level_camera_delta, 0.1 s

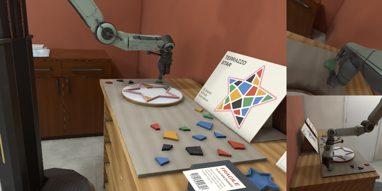R 136 369 1368, -1 100 -1, 14 1 99, 27, tips 22 24 129, 22 88 131, 8 52 89, -13 49 79. Base. Camera 409, 2 34 94, 100 -7 0

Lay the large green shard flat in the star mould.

R501503501501501499499t500500500i500500500m500500500r500500500 B500500500
